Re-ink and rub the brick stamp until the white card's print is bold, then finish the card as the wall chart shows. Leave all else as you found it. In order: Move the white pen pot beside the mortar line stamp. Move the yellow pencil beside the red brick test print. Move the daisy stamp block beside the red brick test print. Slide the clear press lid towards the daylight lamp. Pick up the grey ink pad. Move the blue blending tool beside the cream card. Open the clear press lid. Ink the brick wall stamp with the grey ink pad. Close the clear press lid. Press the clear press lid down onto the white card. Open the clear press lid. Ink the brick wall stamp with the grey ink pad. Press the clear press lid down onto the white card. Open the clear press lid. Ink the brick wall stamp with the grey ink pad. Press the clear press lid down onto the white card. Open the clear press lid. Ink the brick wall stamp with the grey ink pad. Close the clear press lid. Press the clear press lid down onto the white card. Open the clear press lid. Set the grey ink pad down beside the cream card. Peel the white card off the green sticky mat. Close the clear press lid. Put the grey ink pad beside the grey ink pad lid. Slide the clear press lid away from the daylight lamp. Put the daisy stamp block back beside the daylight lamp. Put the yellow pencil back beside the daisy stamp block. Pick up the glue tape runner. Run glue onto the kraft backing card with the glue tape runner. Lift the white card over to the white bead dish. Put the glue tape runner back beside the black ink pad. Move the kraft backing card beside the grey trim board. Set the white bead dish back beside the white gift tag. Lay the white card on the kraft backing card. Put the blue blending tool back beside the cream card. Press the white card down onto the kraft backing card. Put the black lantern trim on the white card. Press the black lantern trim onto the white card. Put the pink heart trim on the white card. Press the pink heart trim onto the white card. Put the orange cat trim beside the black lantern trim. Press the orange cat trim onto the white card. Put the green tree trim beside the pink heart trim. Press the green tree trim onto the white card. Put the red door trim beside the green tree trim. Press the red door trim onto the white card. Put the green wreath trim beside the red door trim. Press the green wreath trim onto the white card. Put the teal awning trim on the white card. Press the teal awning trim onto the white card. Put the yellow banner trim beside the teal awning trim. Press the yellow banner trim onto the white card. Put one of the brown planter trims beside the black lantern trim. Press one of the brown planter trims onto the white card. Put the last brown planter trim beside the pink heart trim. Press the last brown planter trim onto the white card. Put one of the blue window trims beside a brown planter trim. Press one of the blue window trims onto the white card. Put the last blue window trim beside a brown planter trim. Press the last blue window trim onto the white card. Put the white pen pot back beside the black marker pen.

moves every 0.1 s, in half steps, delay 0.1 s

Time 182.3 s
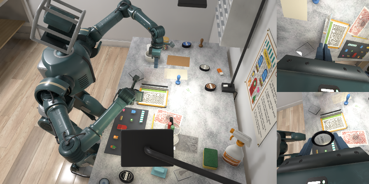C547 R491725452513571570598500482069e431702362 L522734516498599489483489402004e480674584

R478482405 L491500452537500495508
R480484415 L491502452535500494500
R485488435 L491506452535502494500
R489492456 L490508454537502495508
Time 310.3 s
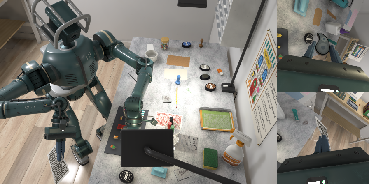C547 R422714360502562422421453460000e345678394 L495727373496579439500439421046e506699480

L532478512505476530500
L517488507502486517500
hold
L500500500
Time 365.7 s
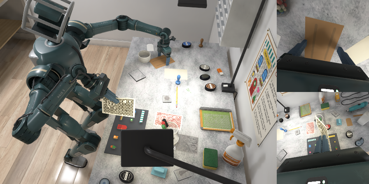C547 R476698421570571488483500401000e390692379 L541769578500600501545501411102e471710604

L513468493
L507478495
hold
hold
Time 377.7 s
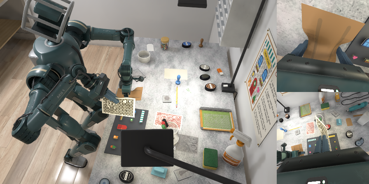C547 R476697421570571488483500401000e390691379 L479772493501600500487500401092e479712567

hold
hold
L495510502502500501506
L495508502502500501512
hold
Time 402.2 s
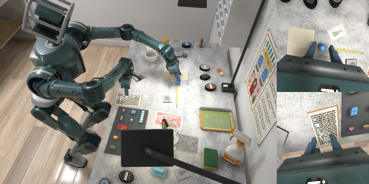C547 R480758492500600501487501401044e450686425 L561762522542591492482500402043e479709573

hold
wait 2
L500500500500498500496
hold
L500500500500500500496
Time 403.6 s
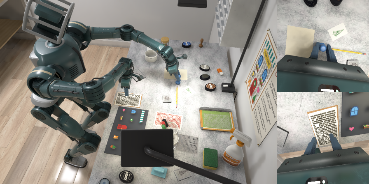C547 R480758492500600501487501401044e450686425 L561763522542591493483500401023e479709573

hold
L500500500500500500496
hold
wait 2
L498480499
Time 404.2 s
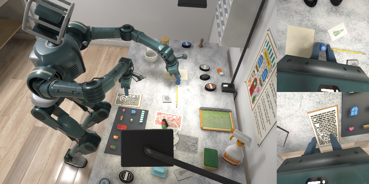C547 R480758492501600501487501401044e450686425 L561763522542591493483500401021e479709573

L488464501
L462468503
L436486505
L417496508
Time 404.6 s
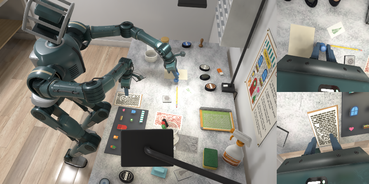C547 R480758492500600501487501401044e450686425 L554757523542590493483500401021e478705580

L408500508e484482569
Re501494503 L408502508
L410502507
L423502504
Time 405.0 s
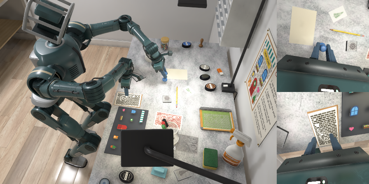C547 R480758492501600501487501401044e450685425 L535757524542590492483500401021e475701593

L441510505
L464514504
L481522501
L493526501
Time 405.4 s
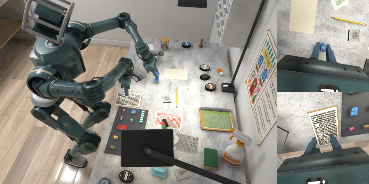C547 R480758492500600501487501401044e450686425 L526759525542591493483500401021e474702597

L498524499
L500514500
hold
hold
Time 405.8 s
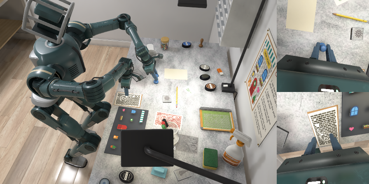C547 R480758492501600501487501401044e450686425 L526763524542591493483500401021e474704597

L500502500500500500525
hold
hold
hold
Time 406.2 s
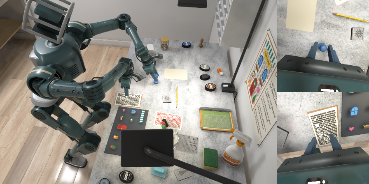C547 R480758492501600501487501401044e450686425 L526763525542591493483500401043e474704597

hold
hold
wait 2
L493476501
L484454505500500500540
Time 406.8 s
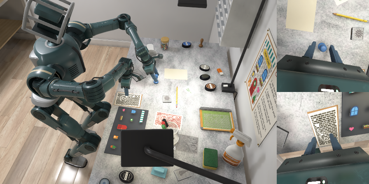C547 R480758492500600501487501401044e450686425 L525761525542591493483500401046e474703597

L476440510500500500540
L474444520501500503540
L467448541500500504540
L460454563501500507540
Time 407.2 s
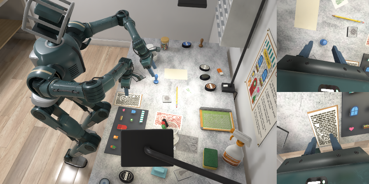C547 R480758492500600501487501401044e450686425 L519749529541591493483500401073e470698603

L456460579502500508537
L456464583502500510500
L454464587502500510500
L453464588503500511500
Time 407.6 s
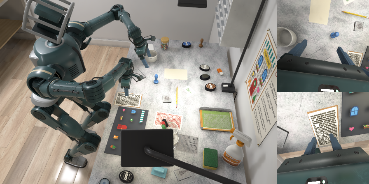C547 R480758492500600501487501401044e450686425 L510741546535593493483499401109e460696618

L455462589503500511500
L457464586502500510500
L457466581502500508500
L461470574502500508500
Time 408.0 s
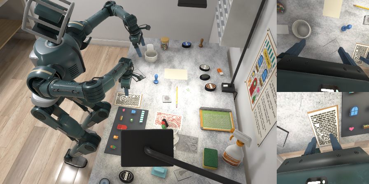C547 R480758492500600501487501401044e450686425 L500733564529595494483499401110e447697630

L470476557502500508500
L481484540
L490492519
L496498507
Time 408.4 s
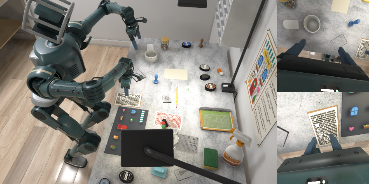C547 R480758492500600501487501401044e450686425 L495730573526596495483500401110e441698635

hold
hold
hold
R525514491
R549530481
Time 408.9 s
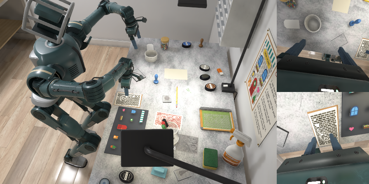C547 R482759492501600501487501401044e450686425 L495729573526596495483500401110e441698635

R563540475499502502500
R561540476
R543540482e511526513
R520538492e507518508
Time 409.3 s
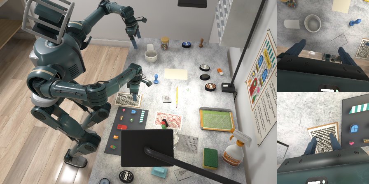C547 R494768487499600500486500401044e453693427 L496730573526596496483500401110e441698635

R505530498e504512505
R501520498
R500514500
R500514500
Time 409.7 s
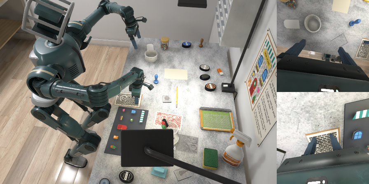C547 R495771487500600500486500401044e453695428 L495729573526596495483500401110e441698635

R500516500
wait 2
R500504500
R497494501
R483490502
R470488505
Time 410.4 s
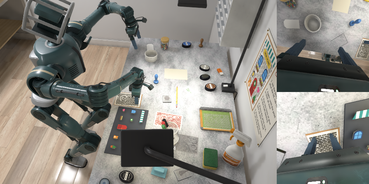C547 R494771487500600500486500401044e453694427 L496730573526597495483500401110e441698635

R466496505
R470504505
R483514502
R495518502
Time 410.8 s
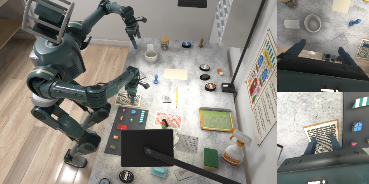C547 R488771488500600500486500401044e452694425 L495729573526596495483500401110e441698635

R500516500e503502506
R500516500
hold
hold
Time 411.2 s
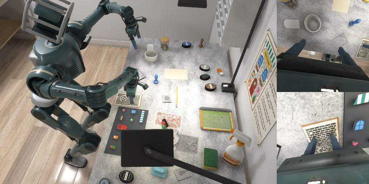C547 R488771488500600500486500401044e452693425 L495729573526596495483500401110e441698635

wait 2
R500506500
R497494501
R483490502
R470488505
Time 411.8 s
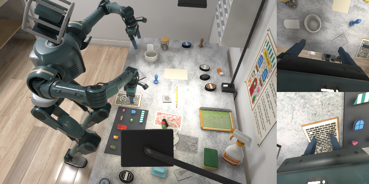C547 R486771488500600500486500401044e452693425 L496730573526597495483500401110e441698635

R466496505
R472506506
R483514502
R493518501
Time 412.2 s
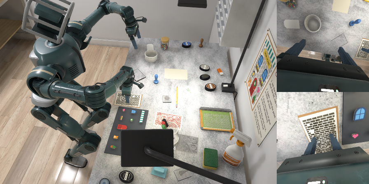C547 R480771489500600500486500401044e451692423 L495729573526596495483500401110e441698635

R497516501
R500516500
R500516500499500502500
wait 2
R500514500
R500506500
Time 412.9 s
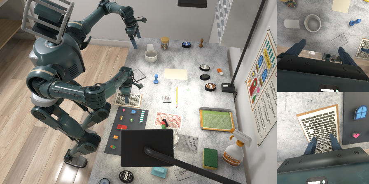C547 R480771489500600500486500401044e451693423 L495729573526596495483500401110e441698635

R497494501e500492504
R483490502e496484500
R469488506
R466496505
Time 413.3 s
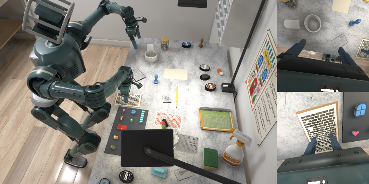C547 R477770490500600500486500401044e450691423 L495730573526597495483500401110e441698634

R473504504
R483514502
R493520501
R500516500
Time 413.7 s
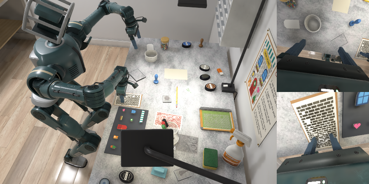C547 R473771490500600500486500401044e450691423 L495729573526596495483500401110e441698634

R500516500
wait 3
R500514500
R500504500
R498494499
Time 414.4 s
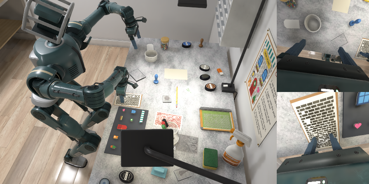C547 R473771490500600500486500401044e450691423 L495730573526596495483500401110e441698635

R486490501
R473488504
R468496505e497486501
R473504504
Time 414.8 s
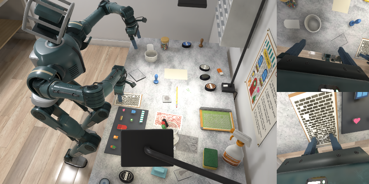C547 R468770491500600500486500401044e450689422 L495729573526596495483500401110e441698634

R485514503
R495520502
R500516500
R498516499
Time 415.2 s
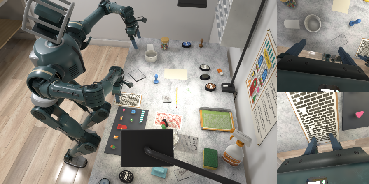C547 R467772491500600500486500401043e450690422 L495729573526596495483500401110e441698634

hold
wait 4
R498490499
R500462496499500502485
R504442475
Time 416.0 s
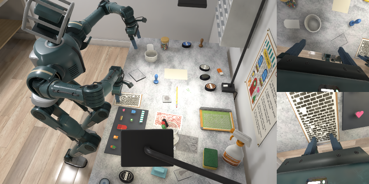C547 R466770491500600500486500401044e449688422 L496730573526597495483500401110e441698635

R505444448
R508464421500502500500e451482434
R512484405e445494428
R512492396e441504428
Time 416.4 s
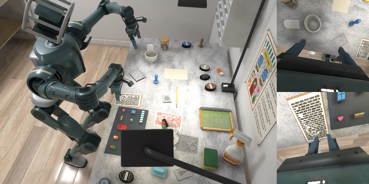C547 R468760478500600500485500401028e440685409 L495729573526596495483500401110e441698635

R512494396500502500500e438506433
R512494396
R512494396
R512494396499502502500
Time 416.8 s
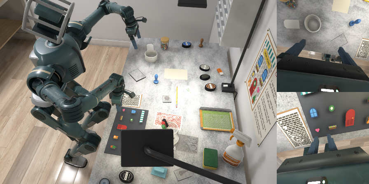C547 R471759456500600500484500401028e426687395 L495729573526596495483500401110e441698635

R511494397
R511494397500502500500e445510466
R512496396
R512494396498502499500
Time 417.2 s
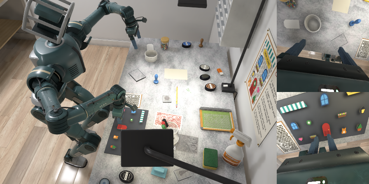C547 R474757434500600501483500401028e414690387 L495729573526596495483500401110e441698635

R511496397
R512494405500502500500
R511496415500502500500
R508496434e487502495
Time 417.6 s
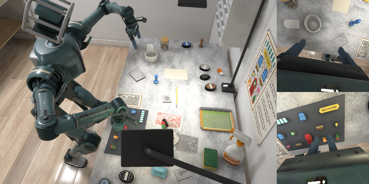C547 R477756413500600501482501402028e407694383 L495729573526596495483500401110e441698635

R506498455e492496498
R502498479
hold
R500500500
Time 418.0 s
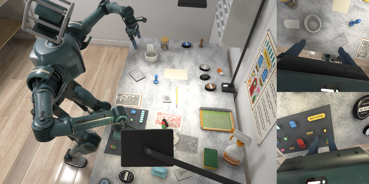C547 R477756405500600500482500402028e406693383 L495729573526596495483500401110e441698635

hold
hold
R503520495
R504540488
R505548487
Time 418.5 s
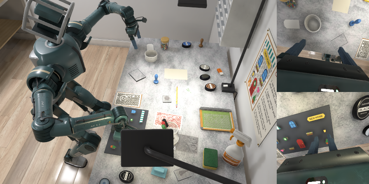C547 R478758405500600500481500402028e406695383 L495729573526596495483500401110e441698635

R504542488
R501536494
R501530498
R500516500
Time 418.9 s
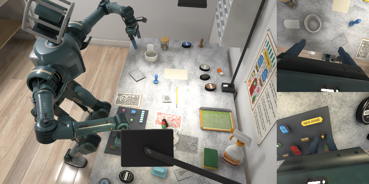C547 R478767403500600500482500402028e407697383 L495730573526596495483500401110e441698635

hold
R500500500
R500500500500500500480
hold
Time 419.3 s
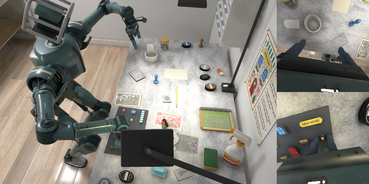C547 R478768403500600500482500402028e407698383 L495730573526596495483500401110e441698635

hold
hold
hold
hold
hold
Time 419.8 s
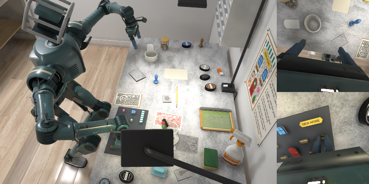C547 R478768403500600500482500402012e407698383 L495730573526596495483500401110e441698635

hold
R500470500
R501442507
R500438534e502472505
R498456567
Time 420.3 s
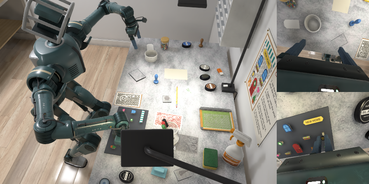C547 R478759405500600500481500402012e407695383 L495730573526596495483500401110e441698635

R499478592
R497494605500498500500
R496504614500498500500e549482526
R495506615
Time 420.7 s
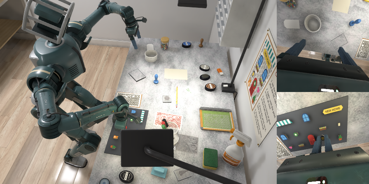C547 R478757427500600499482499402012e415691387 L495729573526596496483500401110e441698634

R496506614
R496506614500498500500
R497504612e563482547
R499504613e566482555
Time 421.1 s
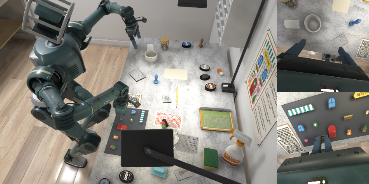C547 R476758451500600499483499401012e428688396 L496729573526596496483500401110e441698634

R499506613502498501500e565486561
R497506612e564490568
R497504612501498498500e559492572
R497504612e557494580
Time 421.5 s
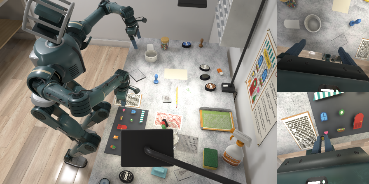C547 R476759475500600499484499401012e441685411 L495729573526596496483500401110e441698634

R498506606500498500500e552498582
R500504595e542500574
R498502572e529502556
R499502549e518500539
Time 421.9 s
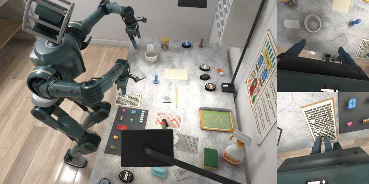C547 R475760494500600499485499401012e450685426 L496729573526596495483500401110e441698634

R499502524
hold
hold
hold
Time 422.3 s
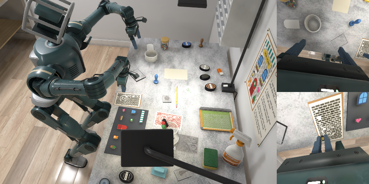C547 R475760498500600500485500401012e451685429 L495730573526596495483500401110e441698635

hold
R500520500500498500500
R497538501501496498500
R496542500
